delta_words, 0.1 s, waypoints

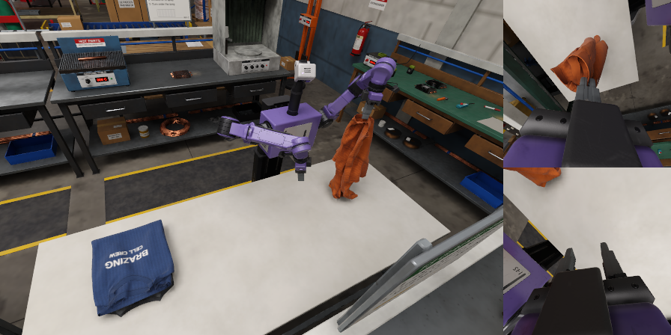R 299 789 844, 25 95 19, -13 23 -96, 50. L 568 531 985, 2 100 -4, 17 4 98, 3. Base. Camera 1909, 5 67 74, 100 -7 0

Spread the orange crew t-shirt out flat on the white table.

R right 2 down 4 away 2 tipaway 6 cw 14 tipright 4 L up 2 tipnear 1 ccw 3 close 3 B500500501
